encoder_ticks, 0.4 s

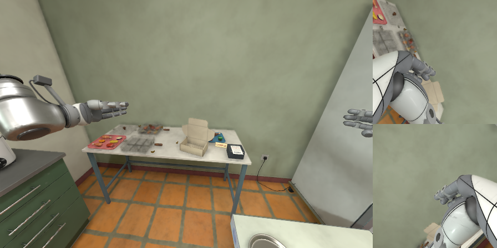R joints 15 52 51 121 -96 73 -96, 469 -393 562, 54 84 -3, 84 -54 2, 104, tips 9 -10 133, 25 112 135, 7 113 135, -11 113 131. L joints 55 110 -35 124 -113 25 -23, 573 290 561, 61 -79 2, -75 -57 33, 104, tips 9 10 133, 25 -112 135, 6 -113 135, -11 -113 131. Torso joints 747. Base. Head 6 24. Camera 145 8 681, 91 9 -40, 10 -99 0
2221,2641,2628,3429,957,2881,955,104,9,-10,133,25,112,135,7,113,135,-11,113,131,2678,3301,1648,3458,767,2334,1786,104,9,10,133,25,-112,135,6,-113,135,-11,-113,131,747,0,0,2048,2115,2318

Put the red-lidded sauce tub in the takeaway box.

2219,2641,2634,3430,961,2882,954,104,9,-10,133,25,112,135,7,113,135,-11,113,131,2680,3306,1650,3463,767,2334,1790,104,9,10,133,25,-112,135,6,-113,135,-11,-113,131,747,92,59,2102,2115,2318
